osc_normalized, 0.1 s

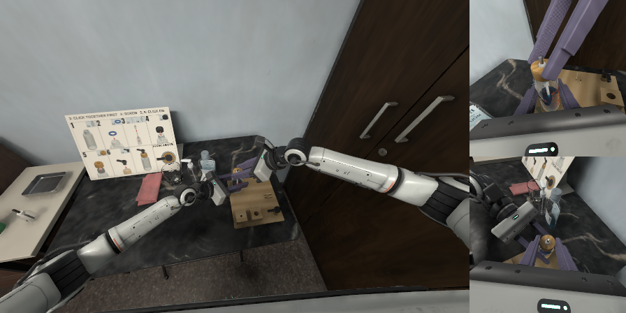R 516 -42 852, 33 59 -74, 87 -49 0, 39. L 527 -59 775, 47 -77 -43, -85 -52 0, 47. Base. Head -4 48. Camera 148 -5 1349, 67 -4 -74, -7 -100 0

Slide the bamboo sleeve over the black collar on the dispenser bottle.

[-0.003, -0.001, -0.022, 0.000, 0.000, 0.000, 0.58, 0.000, 0.000, 0.000, 0.000, 0.000, 0.000, 0.36, 0.000, 0.000, 0.000, 0.000, 0.000]
